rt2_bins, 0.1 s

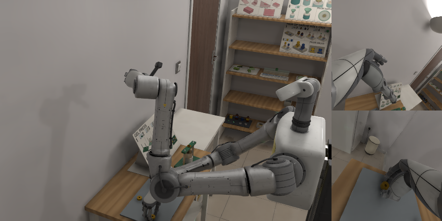R 638 70 25, 0 0 -100, 30 95 0, 25, tips 15 29 134, 26 70 135, 7 70 135, -11 43 71. L 651 111 767, -4 -89 -45, -98 13 -16, 104, tips 9 10 133, 25 -112 135, 7 -113 135, -11 -113 131. Base. Camera 101 1242 1252, 34 -83 -44, -92 -39 3

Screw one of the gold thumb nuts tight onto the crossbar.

0 128 128 128 128 128 128 243 130 140 123 127 121 126 127 122 125 128 128 127 128 128 128 128 128 128 0 128 128 128 128 128 128 128 128 128 128 128 128 128 128 128
